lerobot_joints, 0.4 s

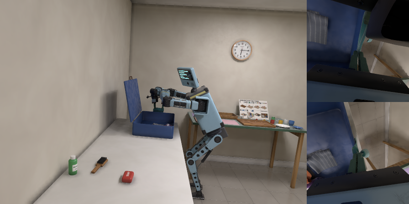R joints 128 12 -91 69 -84 108 56, 569 -99 179, -11 -21 -97, 2 -98 21, 2. L joints 120 4 -78 90 86 -89 87, 475 -94 179, 10 -21 -97, 2 -98 22, 5. Torso joints 374. Base. Camera 271 2495 662, 12 -98 -16, -99 -13 6
{"right_j1.pos": 128.2, "right_j2.pos": 12.4, "right_j3.pos": -90.9, "right_j4.pos": 68.8, "right_j5.pos": -84.1, "right_j6.pos": 107.7, "right_j7.pos": 56.0, "right_grip.pos": 2, "left_j1.pos": 120.4, "left_j2.pos": 4.3, "left_j3.pos": -78.1, "left_j4.pos": 90.1, "left_j5.pos": 86.3, "left_j6.pos": -89.2, "left_j7.pos": 87.2, "left_grip.pos": 4, "t1.pos": 374.4, "forward.pos": 0.0, "left.pos": 0.0, "turn_left.pos": 0.0}

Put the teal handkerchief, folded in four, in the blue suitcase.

{"right_j1.pos": 131.0, "right_j2.pos": 6.1, "right_j3.pos": -100.5, "right_j4.pos": 66.1, "right_j5.pos": -78.4, "right_j6.pos": 102.0, "right_j7.pos": 58.1, "right_grip.pos": 4, "left_j1.pos": 117.4, "left_j2.pos": 12.1, "left_j3.pos": -79.2, "left_j4.pos": 99.4, "left_j5.pos": 84.6, "left_j6.pos": -85.9, "left_j7.pos": 88.6, "left_grip.pos": 6, "t1.pos": 373.9, "forward.pos": 0.1, "left.pos": -0.1, "turn_left.pos": 0.0}
